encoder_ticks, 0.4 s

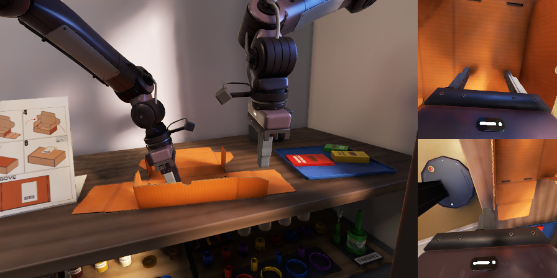R joints 60 25 -111 112 -69 -47 98, 270 -70 118, 17 -3 -99, 96 -21 17, 0. L joints 52 24 -94 62 -50 -8 19, 444 95 17, -5 -24 -97, -98 21 0, 80. Torso joints 946. Base. Camera -129 178 293, 92 -29 -26, -32 -95 -5
2732,2330,784,3325,1264,1511,3164,0,2634,2322,977,2754,1480,1961,2264,80,946,0,0,2048

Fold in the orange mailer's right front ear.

2724,2333,779,3340,1251,1493,3189,0,2626,2308,971,2726,1494,1968,2252,80,944,0,0,2048
